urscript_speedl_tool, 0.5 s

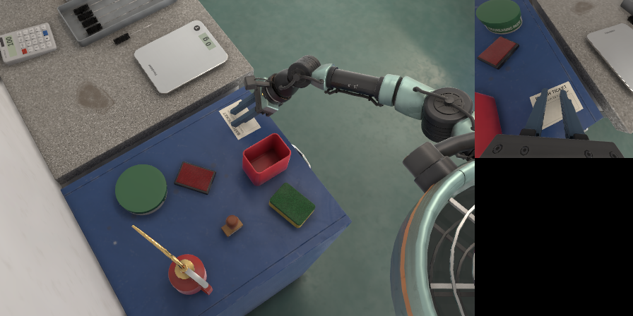R 1 992 545, -62 79 -3, -6 0 100, 25. Camera 1020, 0 92 40, 100 0 0

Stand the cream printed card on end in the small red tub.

speedl(in_tool([-0.017, 0.000, 0.022, 0.00, 0.00, 0.00]), a=5)
rq_move(176)
